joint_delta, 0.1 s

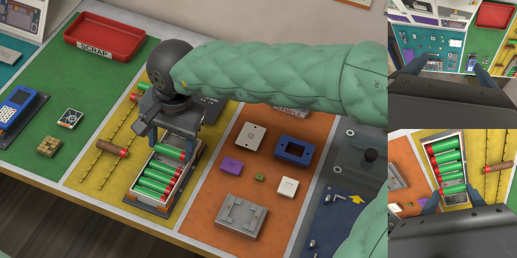R joints 130 14 -121 114 -58 60 74, 600 100 63, 0 0 -100, -13 99 0, 64. L joints 153 66 -134 92 112 -105 19, 677 605 303, 0 0 -100, 0 -100 0, 110. Torso joints 474. Camera 6 -255 932, 57 30 -76, 51 -86 5

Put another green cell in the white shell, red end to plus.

R497499497502496496504490
